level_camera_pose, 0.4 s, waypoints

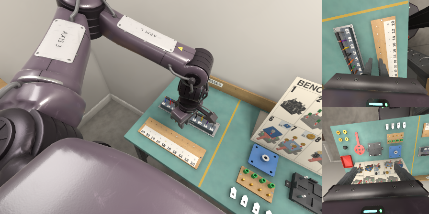R 533 319 75, 0 100 0, -82 0 57, 110. L 90 532 298, 1 100 0, -76 1 -65, 17. Base. Head 35 54. Camera 642, 0 81 58, 100 0 0
R633580269500600500418500557110 L522633325501600500424501435017 B500500500 E500500

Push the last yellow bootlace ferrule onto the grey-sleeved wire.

L505644317500600500424500435017 E499500
